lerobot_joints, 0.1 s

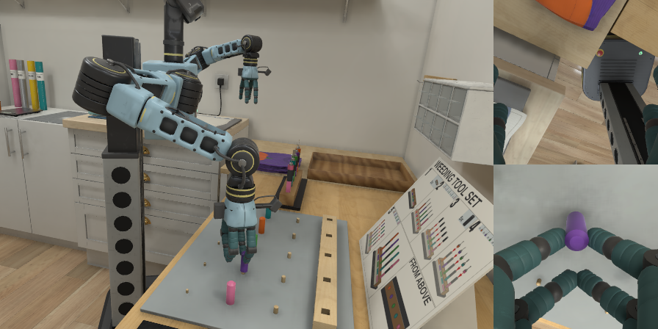R joints 77 132 -101 120 87 -68 73, 179 -545 58, 0 0 -100, 8 -100 0, 12, tips 19 -13 130, 19 15 130, -19 7 128, -19 -5 128. L joints 133 70 -106 121 -65 103 -38, 363 267 299, 0 0 -100, 0 -100 0, 112, tips 19 66 131, 19 -66 131, -19 -66 131, -19 66 131. Torso joints 624. Base. Camera 39 -1192 466, 22 93 -29, 98 -21 6
{"right_j1.pos": 77.0, "right_j2.pos": 132.2, "right_j3.pos": -100.8, "right_j4.pos": 120.3, "right_j5.pos": 87.4, "right_j6.pos": -67.9, "right_j7.pos": 73.3, "right_grip.pos": 11, "right_thumb_x.pos": 18.7, "right_thumb_y.pos": -13.2, "right_thumb_z.pos": 130.0, "right_index_x.pos": 18.6, "right_index_y.pos": 14.8, "right_index_z.pos": 130.4, "right_middle_x.pos": -18.6, "right_middle_y.pos": 7.2, "right_middle_z.pos": 127.7, "right_ring_x.pos": -18.6, "right_ring_y.pos": -5.1, "right_ring_z.pos": 127.6, "left_j1.pos": 133.2, "left_j2.pos": 69.9, "left_j3.pos": -106.4, "left_j4.pos": 121.3, "left_j5.pos": -64.7, "left_j6.pos": 103.2, "left_j7.pos": -37.7, "left_grip.pos": 100, "left_thumb_x.pos": 18.6, "left_thumb_y.pos": 66.1, "left_thumb_z.pos": 131.0, "left_index_x.pos": 18.6, "left_index_y.pos": -66.1, "left_index_z.pos": 131.0, "left_middle_x.pos": -18.6, "left_middle_y.pos": -66.1, "left_middle_z.pos": 131.0, "left_ring_x.pos": -18.6, "left_ring_y.pos": 66.1, "left_ring_z.pos": 131.0, "t1.pos": 624.2, "forward.pos": 0.0, "left.pos": 0.0, "turn_left.pos": 0.0}

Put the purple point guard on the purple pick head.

{"right_j1.pos": 76.8, "right_j2.pos": 133.8, "right_j3.pos": -97.1, "right_j4.pos": 121.4, "right_j5.pos": 89.4, "right_j6.pos": -71.1, "right_j7.pos": 72.7, "right_grip.pos": 0, "right_thumb_x.pos": 18.7, "right_thumb_y.pos": -9.7, "right_thumb_z.pos": 129.1, "right_index_x.pos": 18.6, "right_index_y.pos": 8.8, "right_index_z.pos": 128.4, "right_middle_x.pos": -18.6, "right_middle_y.pos": 9.2, "right_middle_z.pos": 128.7, "right_ring_x.pos": -18.6, "right_ring_y.pos": -7.2, "right_ring_z.pos": 128.6, "left_j1.pos": 133.2, "left_j2.pos": 69.9, "left_j3.pos": -106.4, "left_j4.pos": 121.3, "left_j5.pos": -64.7, "left_j6.pos": 103.2, "left_j7.pos": -37.7, "left_grip.pos": 100, "left_thumb_x.pos": 18.6, "left_thumb_y.pos": 66.1, "left_thumb_z.pos": 131.0, "left_index_x.pos": 18.6, "left_index_y.pos": -66.1, "left_index_z.pos": 131.0, "left_middle_x.pos": -18.6, "left_middle_y.pos": -66.1, "left_middle_z.pos": 131.0, "left_ring_x.pos": -18.6, "left_ring_y.pos": 66.1, "left_ring_z.pos": 131.0, "t1.pos": 624.2, "forward.pos": 0.0, "left.pos": 0.1, "turn_left.pos": 0.0}
